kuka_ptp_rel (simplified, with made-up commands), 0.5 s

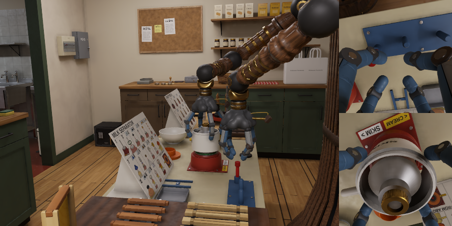R joints 15 54 -94 93 54 -88 56, 552 104 946, 0 0 -100, 91 40 0, 131, tips 0 -74 179, 75 -1 179, 0 76 179, -75 -1 179. L joints 80 78 -133 127 52 -65 6, 396 364 932, -1 0 -100, -59 81 0, 46, tips 0 33 179, 33 0 179, 0 -33 179, -33 0 178. Torso joints 553. Base. Camera 382 1612 1337, 22 -96 -19, -98 -22 -3

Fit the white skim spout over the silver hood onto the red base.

R: PTP_REL {A1 0.04, A2 -1.51, A3 -0.91, A4 -1.92, A5 -1.49, A6 1.76, A7 -0.96}
R: GRIP(115.8)
L: GRIP(46.2)
